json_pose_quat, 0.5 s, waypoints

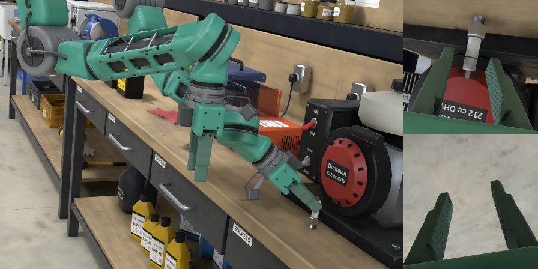R 253 -368 150, 0 0 -100, 26 -97 0, 47. L 516 -190 54, 78 10 -62, -12 99 0, 40. Base. Camera 256 -1364 486, 0 97 -25, 99 3 12
{"right": {"position": [0.253, -0.368, 0.150], "rotation": [0.000, 0.991, 0.132, 0.000], "gripper": 0.047}, "left": {"position": [0.516, -0.190, 0.054], "rotation": [0.436, -0.054, 0.898, 0.028], "gripper": 0.040}, "base": [0.000, 0.000, 0.000]}

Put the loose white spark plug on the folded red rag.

{"left": {"position": [0.537, -0.187, 0.037], "rotation": [0.435, -0.054, 0.898, 0.025], "gripper": 0.028}}
